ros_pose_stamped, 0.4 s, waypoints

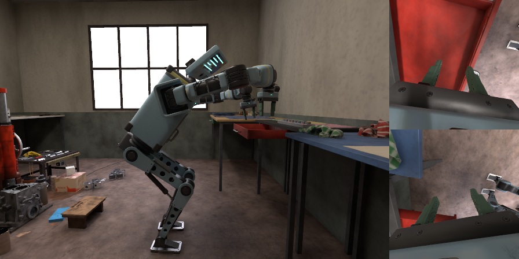R 600 -174 886, -1 0 -100, -91 -41 1, 70. L 599 182 849, 18 -1 -98, -98 -1 -18, 54. Base. Camera 216 -1282 921, -2 99 -11, 100 2 0
right_pose: {position: {x: 0.6004, y: -0.1745, z: 0.8861}, orientation: {x: 0.840, y: -0.543, z: -0.004, w: 0.004}}
right_gripper: {position: 0.0700}
left_pose: {position: {x: 0.5988, y: 0.1816, z: 0.8489}, orientation: {x: -0.706, y: 0.703, z: -0.065, w: 0.060}}
left_gripper: {position: 0.0536}
base: {forward: 0.0000, left: 0.0000, turn_left: 0.000}

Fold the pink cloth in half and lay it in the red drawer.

right_pose: {position: {x: 0.6667, y: -0.1192, z: 0.8823}, orientation: {x: 0.727, y: -0.687, z: -0.002, w: 0.002}}
right_gripper: {position: 0.0630}
left_pose: {position: {x: 0.6663, y: 0.1079, z: 0.8728}, orientation: {x: -0.708, y: 0.706, z: -0.014, w: 0.006}}
left_gripper: {position: 0.0576}
